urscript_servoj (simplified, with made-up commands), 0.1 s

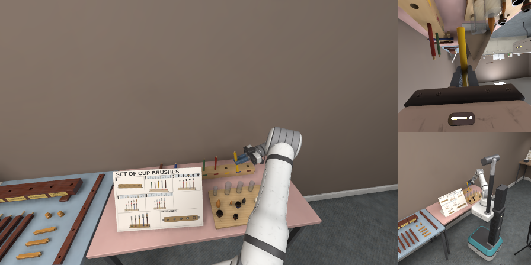R joints 39 61 72 47 104 35, 566 -208 206, -5 95 -32, -100 -5 1, 13. Torso joints 549. Base. Camera 10 131 819, 81 -18 -56, -22 -98 0
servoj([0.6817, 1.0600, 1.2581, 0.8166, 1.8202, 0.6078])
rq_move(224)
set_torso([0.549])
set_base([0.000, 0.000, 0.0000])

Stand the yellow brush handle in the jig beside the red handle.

servoj([0.7545, 1.0528, 1.4211, 1.0613, 1.7272, 0.5810])
rq_move(255)
set_base([0.000, 0.000, 0.0002])
